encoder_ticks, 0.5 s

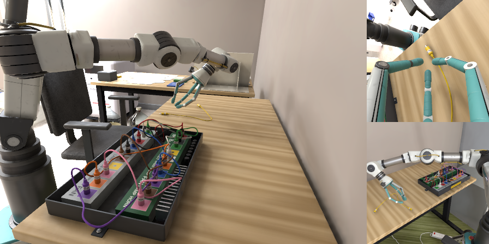R joints 110 -2 -147 23 -14 115 -150, 620 3 58, -68 15 -72, 70 -17 -69, 21, tips 0 -17 200, 14 9 199, -14 9 200. Torso joints 153. Base. Camera 187 -887 346, 44 82 -36, 89 -46 2
3305,2028,380,2310,1887,3352,342,21,0,-17,200,14,9,199,-14,9,200,153,0,0,2048

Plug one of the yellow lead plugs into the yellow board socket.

3337,2186,549,2631,1809,3120,552,21,0,-17,200,14,9,199,-14,8,200,154,0,0,2048
